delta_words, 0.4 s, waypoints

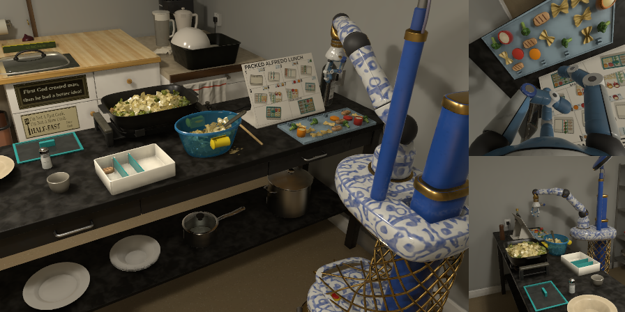R 462 636 1840, 0 100 -1, -93 0 37, 41, tips 0 28 102, 25 14 147, -25 14 147. Base. Camera 1690, 1 50 87, 100 -2 0

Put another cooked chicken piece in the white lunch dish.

R left 1 tipaway 0 close 1t500500500i500500500m500500500 B490462475
